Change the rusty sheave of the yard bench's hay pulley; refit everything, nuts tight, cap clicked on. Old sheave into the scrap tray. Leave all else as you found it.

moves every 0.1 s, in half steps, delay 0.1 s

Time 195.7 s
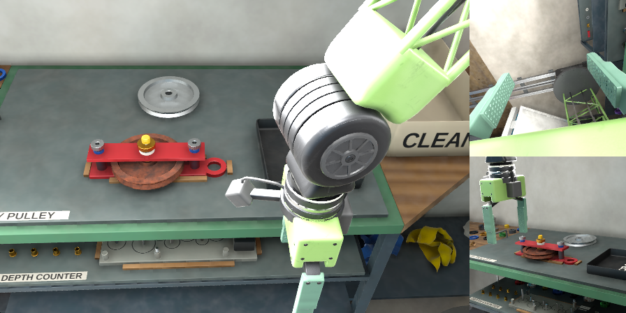C543 R525635339500600500495500600104e598484358

hold
B500500495
B500500483
B500500467
B500500451
B500500440
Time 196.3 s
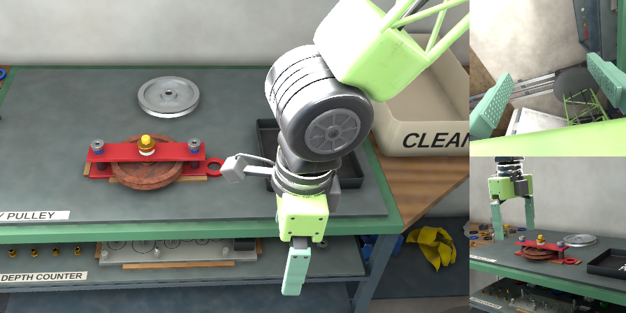C543 R522635354500600500504500600104e597484367

B500500434
B500500432
B500500434
B500500442
B500500454
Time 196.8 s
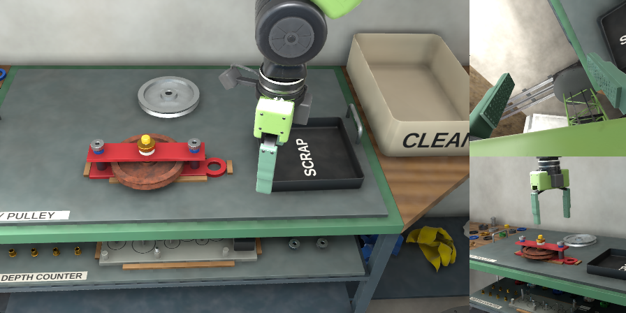C543 R521635397500600500528500596104e596484392

B500500469
B500500485
hold
hold
hold
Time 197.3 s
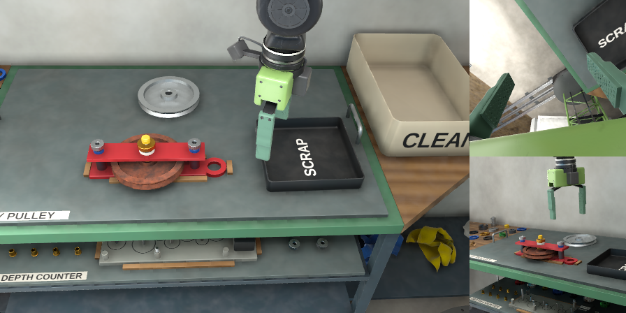C543 R522635407500600500533500594104e597484397

hold
E501500
E514500
E541500
E572500
E592500
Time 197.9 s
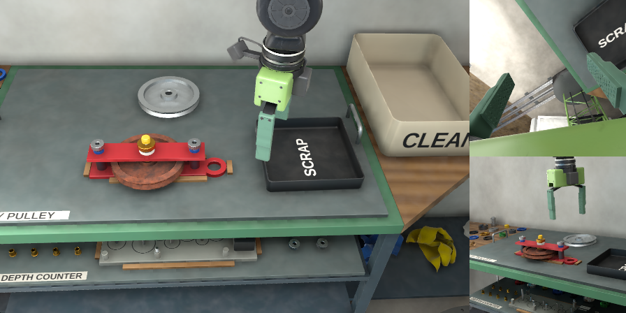C543 R522635407500600500533500594104e597484397

E591500
E568500
hold
hold
hold
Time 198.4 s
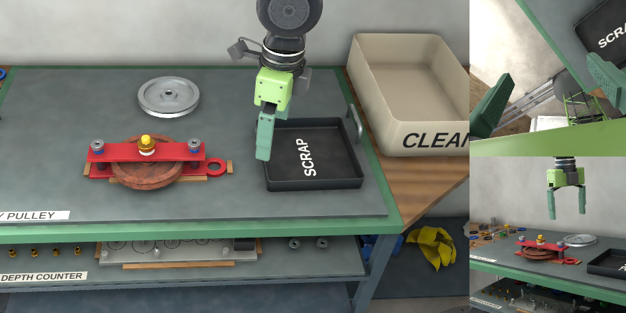C543 R522635407500600500533500594104e597484397

hold
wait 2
R498500501500500500460
R488506507500498500460
R474512514500498500460
R451522526500498500460
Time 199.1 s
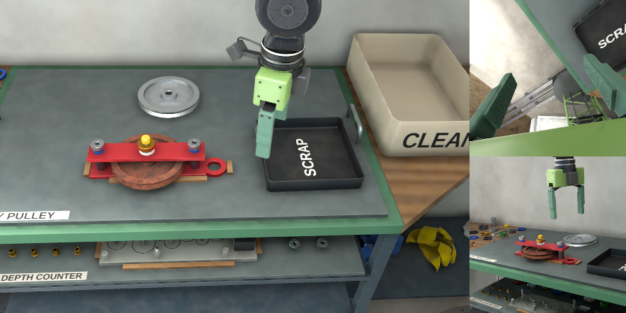C543 R520636408500600500533500595083e594486398

R434530538500496500460
R420538545500496500468
R415540548
R410540548501496502500
R411542550
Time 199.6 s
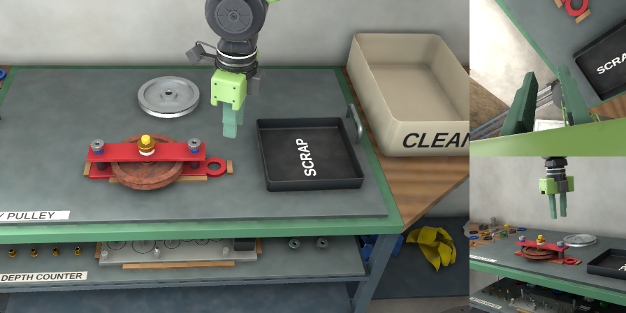C543 R501645419500600500530500595029e576499406

R411542550500496500500
R410540548
R410542548501496502500
R415542548501496502500
R420540545501496502500
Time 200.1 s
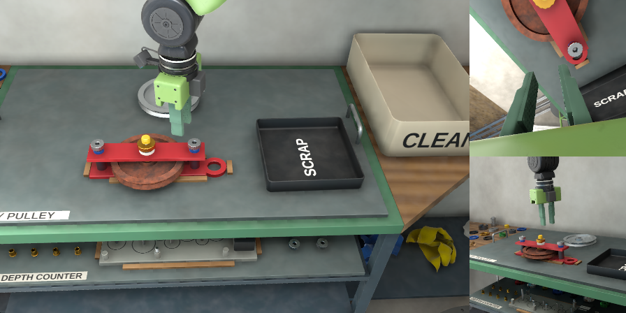C543 R477656432501600500526500596029e558517415

R429536538
R451526526501498502500
R473518517501498502500
R488508507
hold
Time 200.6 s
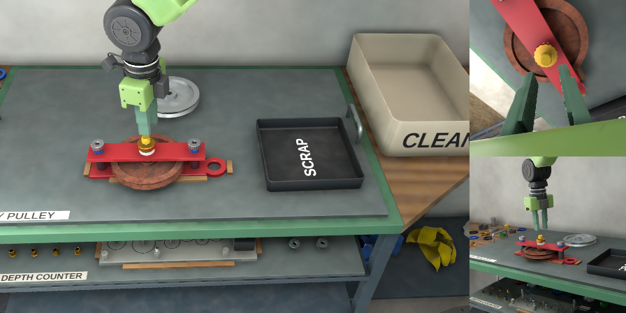C543 R463664440500600500524500597029e550528419

hold
hold
R494510501
R491522500
R494532501
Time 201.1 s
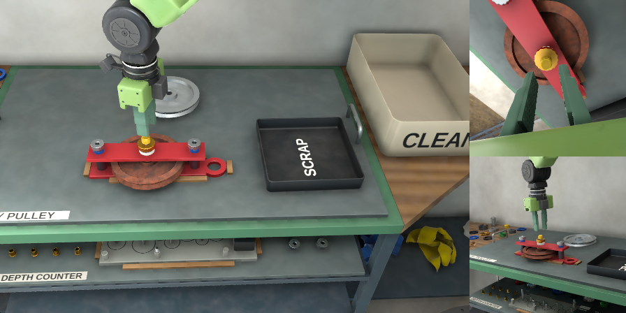C543 R462665440500600500524500597029e549529419

R498532501
R500528500
R499520498500498500500
R500510500
hold
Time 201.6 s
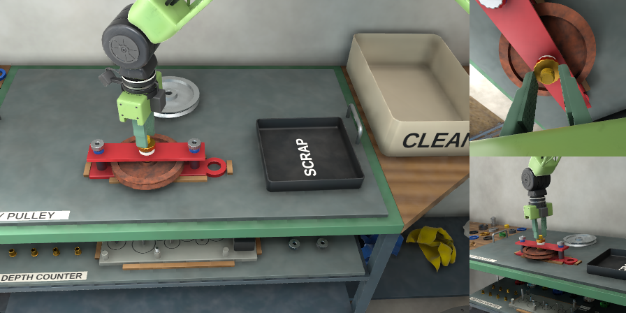C543 R461672440500600500523500597029e546533419

R500502500
hold
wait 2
R500500500500500500471
hold
hold
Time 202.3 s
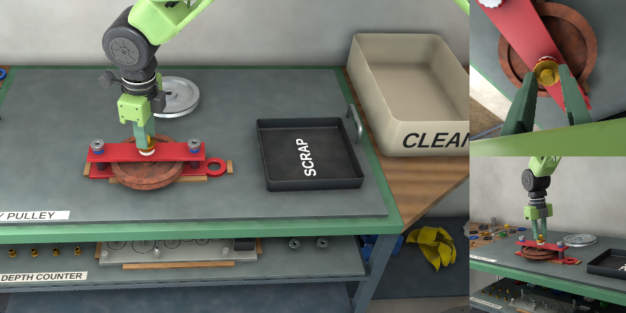C543 R461672440500600500523500597026e546533419

hold
hold
hold
hold
hold
R500488500
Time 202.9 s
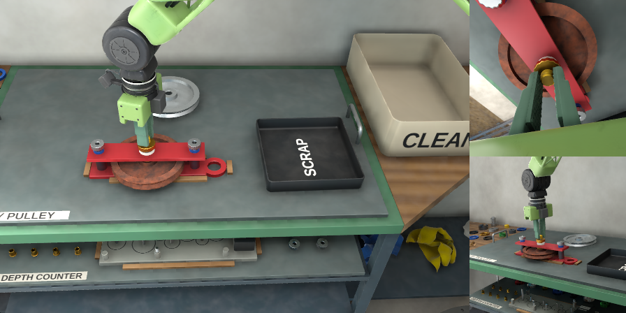C543 R461672440500600500523500597017e546533419

R502476499500502500500
R507464496
R517470493500504500500
R540480481500508500500
R564490468500510500500
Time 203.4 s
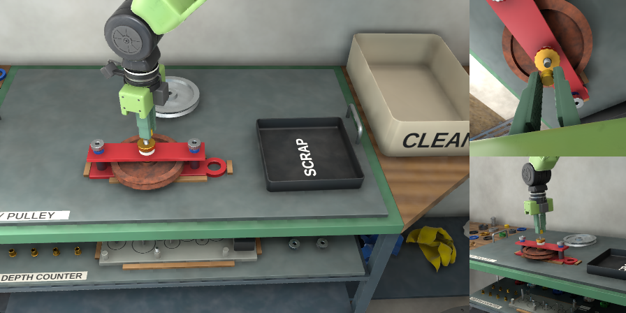C543 R466666438500600500527500596017e551526418

R584508457500510500500
R594526454499512498500
R594540454499512498500
R587552456499512498500
R579568460499512498500
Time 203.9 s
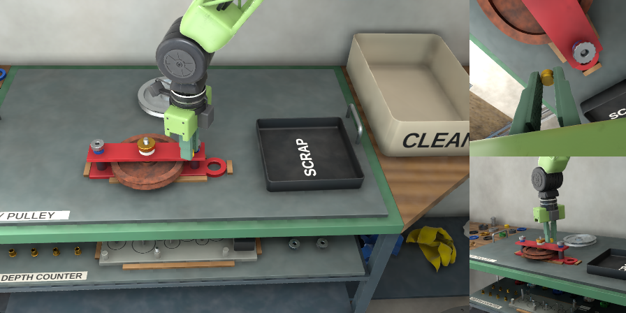C543 R489674426500600500537500593017e557518412

R564576468500510500500
R543574479500510500500
R523564488500510500500
R509546495499508498500
R504528498500506500500
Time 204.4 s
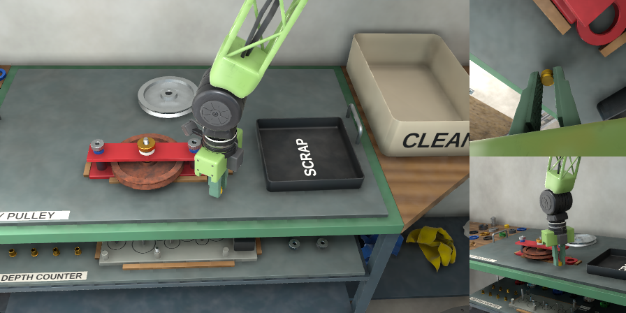C543 R500691421500600500546500589017e551525411

R500514500500504500500
R500508500500502500511
hold
hold
hold
